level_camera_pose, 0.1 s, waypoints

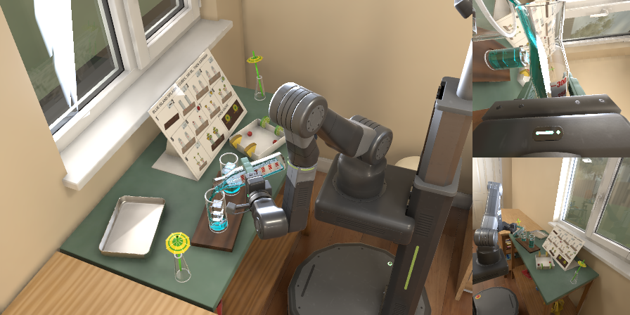R -35 1033 1084, -28 0 96, 1 -100 1, 57. Base. Camera 1220, -4 67 74, 100 6 0
R491758521472500596501400501057 B500500500

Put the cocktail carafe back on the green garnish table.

R491757521472499596499400499046 B500499500
